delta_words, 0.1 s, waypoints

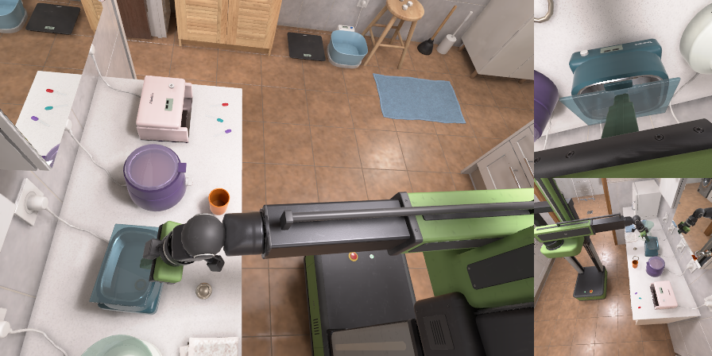R -148 752 171, -49 87 1, -2 0 -100, 0. Camera 901, 14 87 47, 99 -16 0

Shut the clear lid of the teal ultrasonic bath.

R right 1 down 13 away 1 tipright 7
